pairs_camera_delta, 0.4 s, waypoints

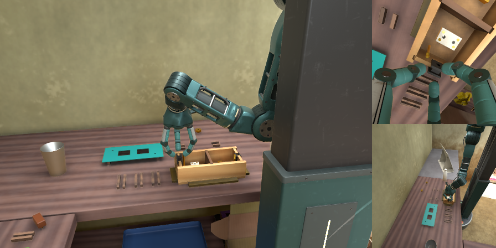R -24 85 929, 2 92 39, 10 39 -92, 29, tips 0 -23 152, 20 11 153, -20 11 153. Base. Camera 534, -3 -92 -39

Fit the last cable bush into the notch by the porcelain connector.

position x=+0 y=-3 z=-2 rotation rx=-0.3 ry=-11.2 rz=-5.3 grip=-17 thumb thumb_x=+0 thumb_y=+9 thumb_z=+1 index index_x=-8 index_y=-5 index_z=+0 middle middle_x=+8 middle_y=-5 middle_z=+0 | base forward=+0 left=+0 turn_left=+0.0
